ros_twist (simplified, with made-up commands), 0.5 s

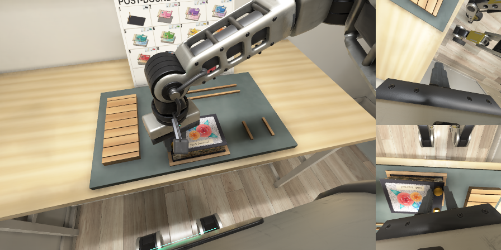R 327 -44 863, 0 0 -100, -22 98 0, 27. L 280 270 1000, 0 0 -100, -98 -21 0, 0. Base. Head -15 54. Camera 110 -19 1245, 56 -15 -81, -26 -96 0

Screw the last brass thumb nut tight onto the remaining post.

right_twist: {linear: {x: 0.000, y: 0.000, z: 0.001}, angular: {x: 0.00, y: 0.00, z: 2.15}}
right_gripper: {position: 0.027}
left_twist: {linear: {x: 0.000, y: 0.000, z: 0.000}, angular: {x: 0.00, y: 0.00, z: 0.00}}
left_gripper: {position: 0.000}
cmd_vel: {linear: {x: 0.000, y: 0.000}, angular: {z: 0.000}}
head: {pan: 0.00, tilt: 0.00}
